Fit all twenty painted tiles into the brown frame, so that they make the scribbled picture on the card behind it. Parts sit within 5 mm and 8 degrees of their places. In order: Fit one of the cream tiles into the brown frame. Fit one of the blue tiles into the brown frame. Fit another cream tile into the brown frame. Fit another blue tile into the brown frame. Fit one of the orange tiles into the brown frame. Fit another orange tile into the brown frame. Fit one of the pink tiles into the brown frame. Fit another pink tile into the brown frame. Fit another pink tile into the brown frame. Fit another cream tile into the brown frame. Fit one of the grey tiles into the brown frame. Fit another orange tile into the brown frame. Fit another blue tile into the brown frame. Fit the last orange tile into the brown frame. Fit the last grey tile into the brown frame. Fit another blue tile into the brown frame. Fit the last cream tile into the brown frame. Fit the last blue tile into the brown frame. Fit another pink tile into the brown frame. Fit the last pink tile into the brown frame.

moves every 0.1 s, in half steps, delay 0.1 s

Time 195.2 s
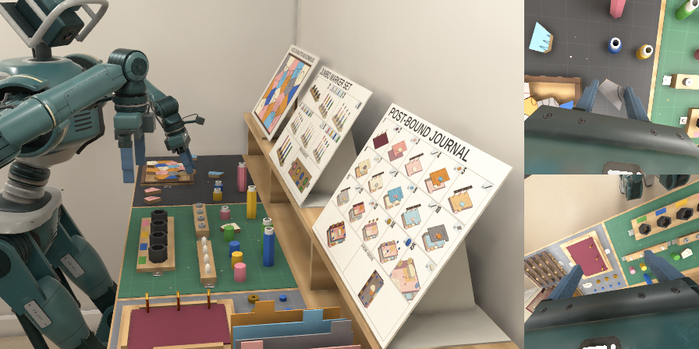C518 R437594528500600500498500600110e388564478 L444644694535594498498499400046e372573745

L467514601502536502500e399508488
L471514603502536502500e423508485
L477510602500536500500
L480510600500536500500
L479512602502538500500
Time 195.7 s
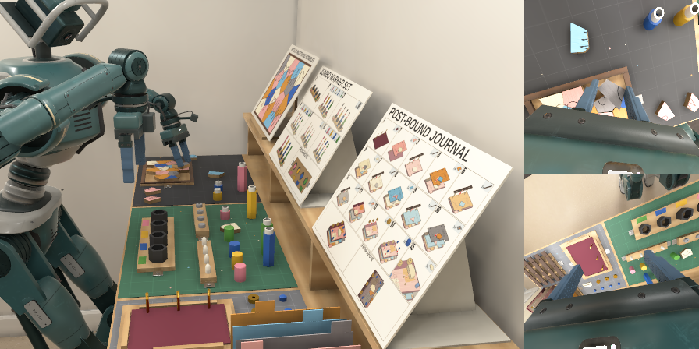C518 R437593528500600500498500600110e388564478 L435647723532594487465499406046e346576742

L481512602502538500500e494510497
L483512603500536500500
L486514597500534500500
L490516585502530500500
L493514558502520498500
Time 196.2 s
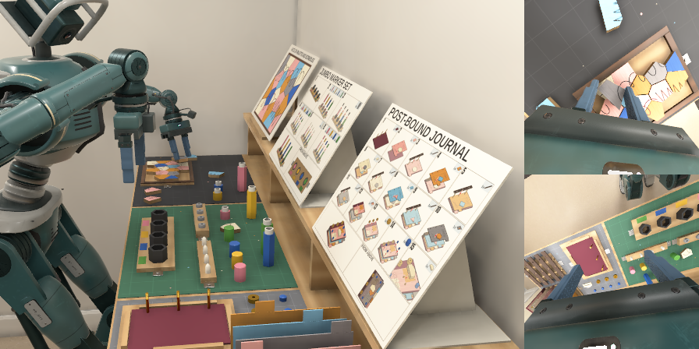C518 R437594528500600500498500600110e388564477 L430651751526594477436499423046e347577742

L496510530502512500500
L499504512
L500502504
hold
hold
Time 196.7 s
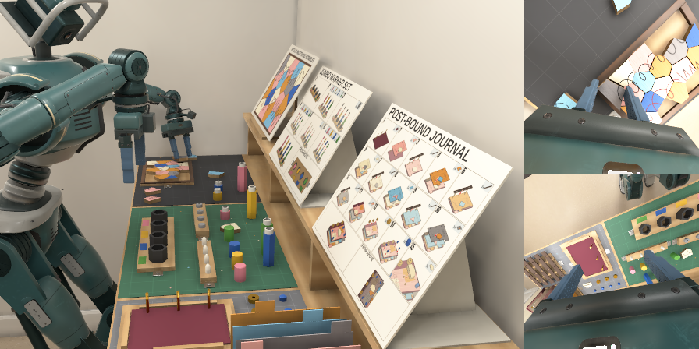C518 R437594528500600500498500600110e388564477 L429653759523594475428500431046e352576743

L500504496500500498500
L501508494498500498500
L500510498
L500510500
L500508500
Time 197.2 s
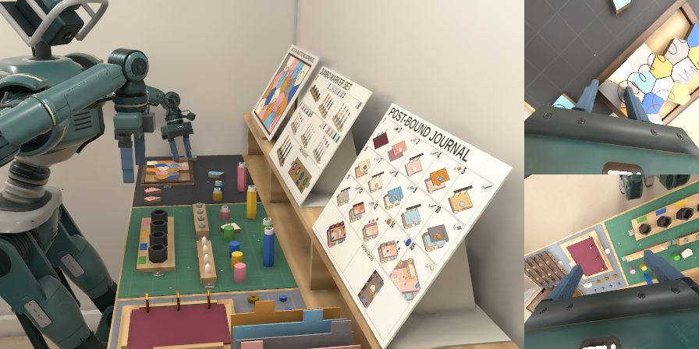C518 R437594528500600500498500600110e388564478 L429654759524594475428500430046e352576743

L500504500
L500502500
hold
hold
L500500500500500500510
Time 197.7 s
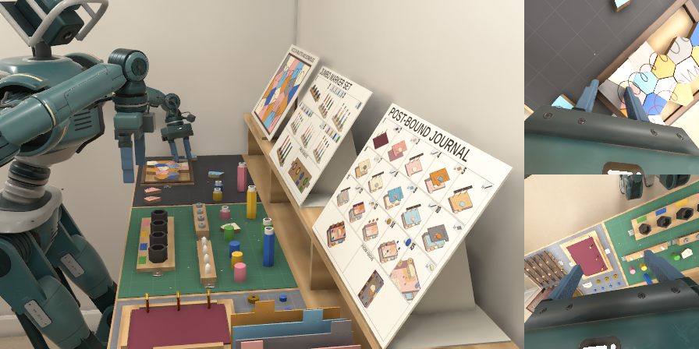C518 R437594528500600500498500600110e388564478 L429656759524594475428500430046e352576743

L500500500500500500508
hold
hold
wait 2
L500490500
L500480500500500500503e488510497
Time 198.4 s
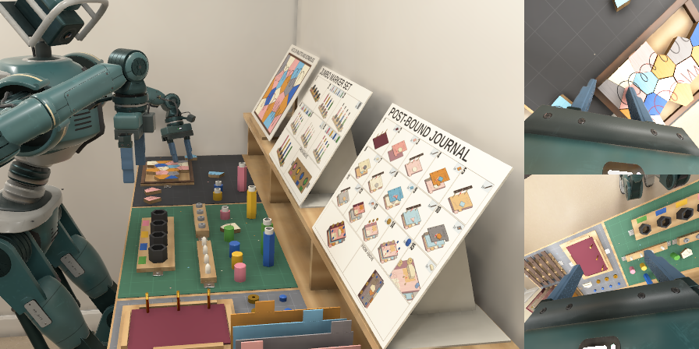C518 R437594528500600500498500600110e388564478 L429656759524594475428500431054e352576743

L500482504502502500500e496508500
L501488510504508502500
L503492525507516507500
L505496539513524510500
L507500545517530512500
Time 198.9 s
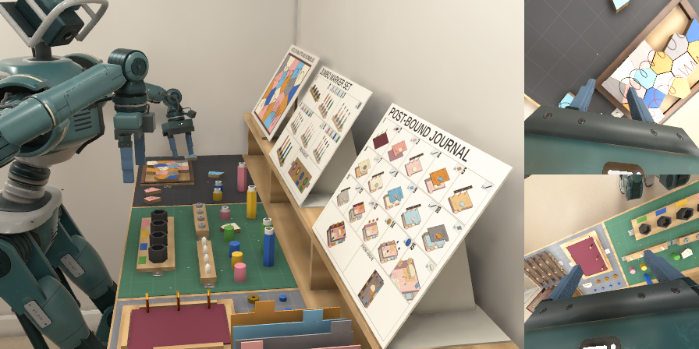C518 R437594528500600500498500600110e388564478 L429652761521595476424500435057e353576743

L508502547519532512500
L510504550519530510500
L508504551519530510500
L508502549519530508500
L508502547519530506500
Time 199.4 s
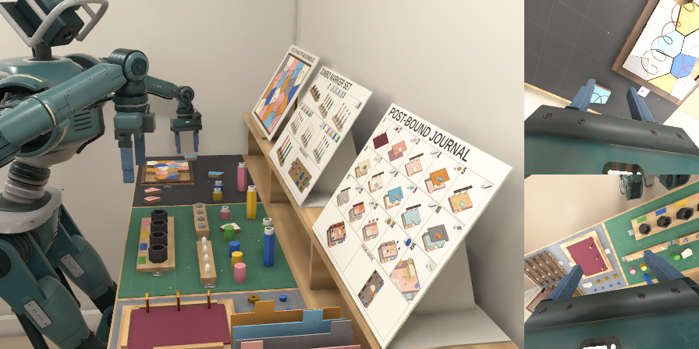C518 R437594528500600500498500600110e388564478 L431652775505599489408500460057e367573745

L506502535514522504500
L504502521508512503500
L503500510504506500500
hold
hold
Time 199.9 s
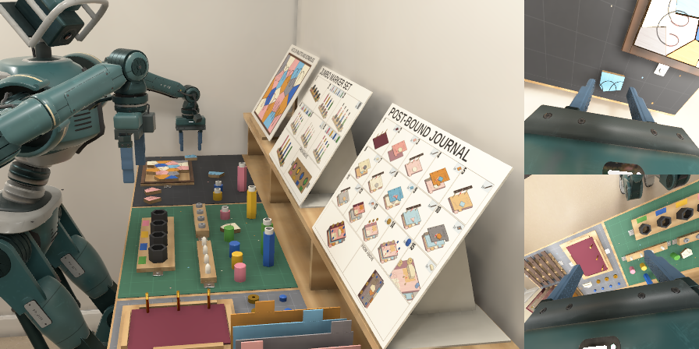C518 R437594528500600500498500600110e388564478 L433653783500600499403500477057e373573745

hold
L500514500
L498524500502498500500
L500526500
L500522500
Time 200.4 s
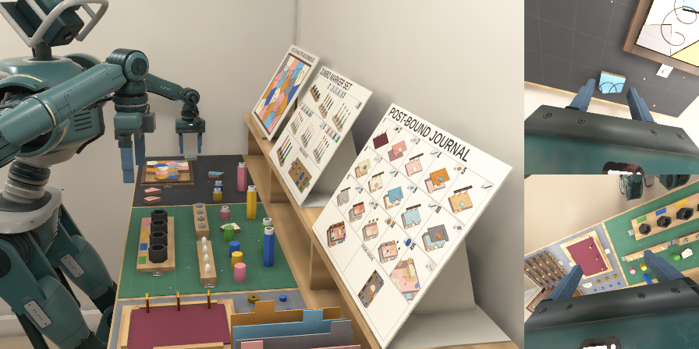C518 R437594528500600500498500600110e388564478 L432656783500600500403500476057e374573745

L500518500
L500512500
L500506500
hold
hold
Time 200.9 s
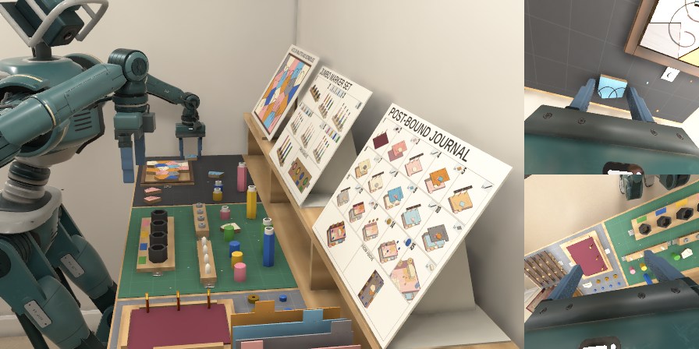C518 R437594528500600500498500600110e388564478 L432659783500600500403500476057e376573745

L500500500500500500493
hold
hold
L500500500500500500493
hold
L500500500500500500493
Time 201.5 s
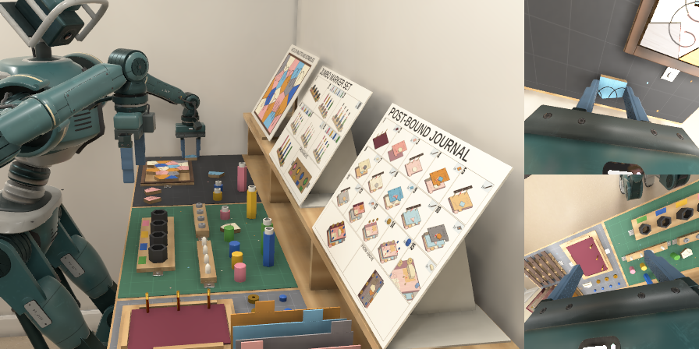C518 R437594528500600500498500600110e388564478 L432660783500600500403500476045e376573745

hold
L500500500500500500493
L500500500500500500504
L500494500
L500486500
L500480500
L500476500
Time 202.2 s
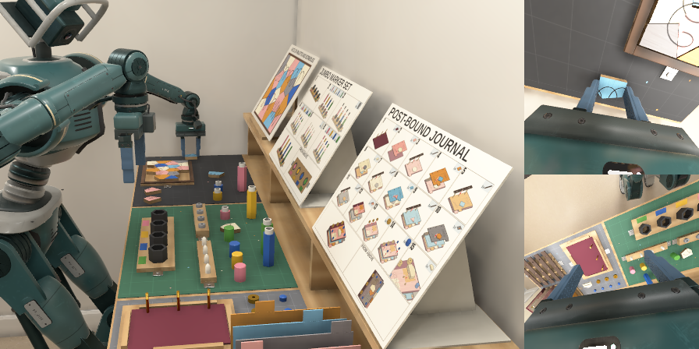C518 R437594528500600500498500600110e388564478 L432658783500600500403500476044e375573745

L500476500
L500480500
L500488500
hold
hold
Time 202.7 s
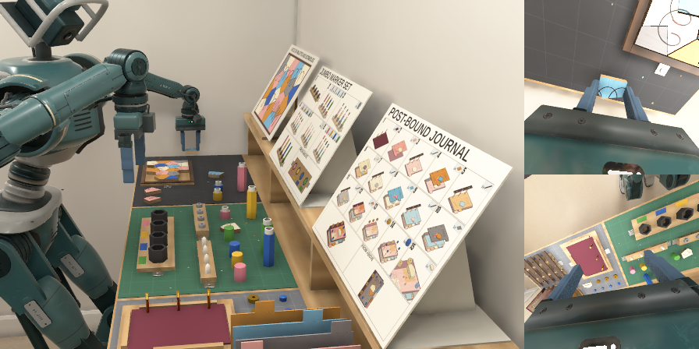C518 R437594528500600500498500600110e388564478 L432653783500600500403500476044e372573745

hold
L499500494500496500500
L500498486500490500500
L501496472500480498500
L503494460500470496500
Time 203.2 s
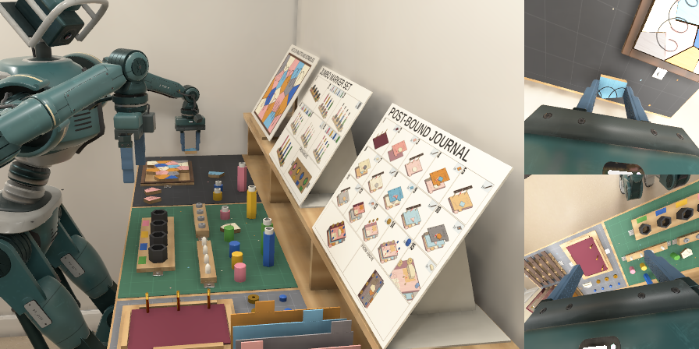C518 R437594528500600500498500600110e388564478 L432652781500600500405500470044e371573745

L502494454500464496500
L502496452500462498500
L500498454502462498500
L500500454502462498500
L500500454502462498500
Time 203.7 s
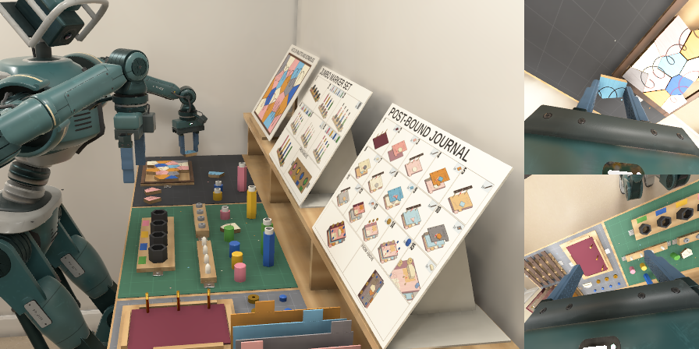C518 R437594528500600500498500600110e388564478 L433651768503600503420504440044e364573745

L502500454502462498500
L502500454500462498500
L500500452500462498500
L500500454502462498500
L502498454502462498500
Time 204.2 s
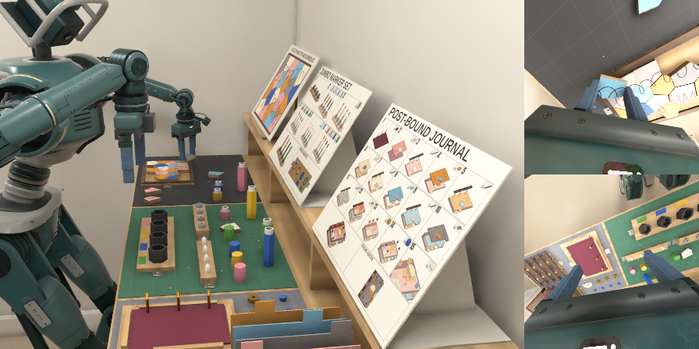C518 R437594528500600500498500600110e388564478 L433651755503600505447506415044e361573745

L502498454502464498500
L502500454504464499500e502504498
L500500452502462500500e506506501
L500498452502462500500
L500500454504462500500
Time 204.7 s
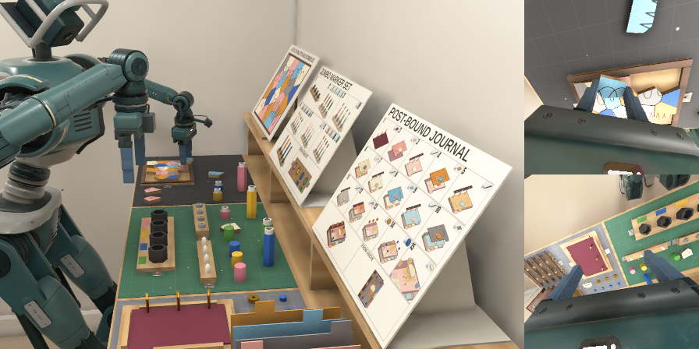C518 R437594528500600500498500600110e388564478 L434651742501600509481509402044e361574745

L500500454504462500500
L502502454502464498500
L501506458502466498500
L500508470502474500500
L498508482500486500500
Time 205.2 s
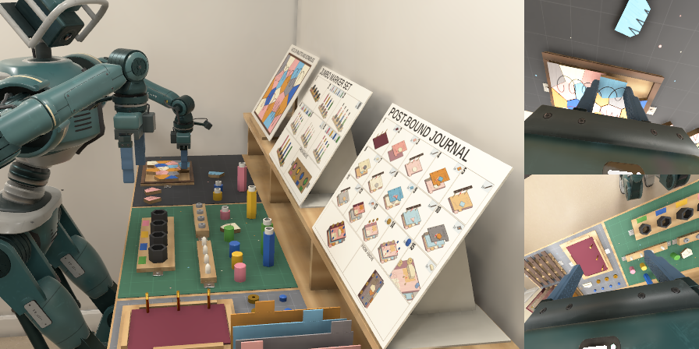C518 R437594528500600500498500600110e388564478 L434652730498599512514512402044e367573745

L499504490500494500500
hold
L500500500
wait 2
L500504502
L500506502498500500500
